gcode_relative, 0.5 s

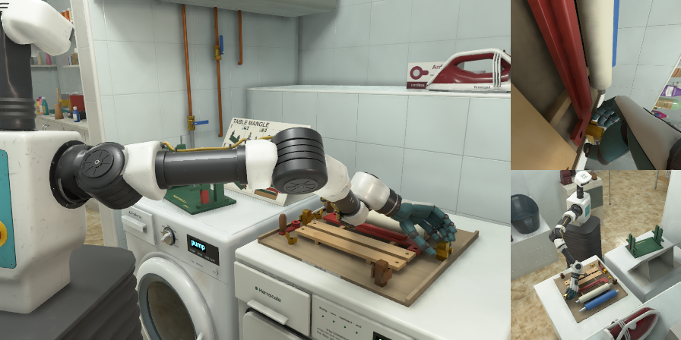R 359 -820 888, -46 -61 -64, 79 -61 0, 44, tips 15 17 124, 21 76 125, 4 76 125, -12 77 122, -28 79 110. Base. Camera -532 -582 1306, 94 22 -26, 22 -98 -2

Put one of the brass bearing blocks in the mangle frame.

G91 G1 X0.5 Y0.2 Z0.2 A0.0 B0.0 C0.0 S32.7
M100 (thumb) 0.3 6.3 -0.1
M100 (index) 0.0 -6.2 -0.5
M100 (middle) 0.0 -6.1 0.0
M100 (ring) 0.0 -6.0 0.1
M100 (little) 0.0 -2.8 0.0
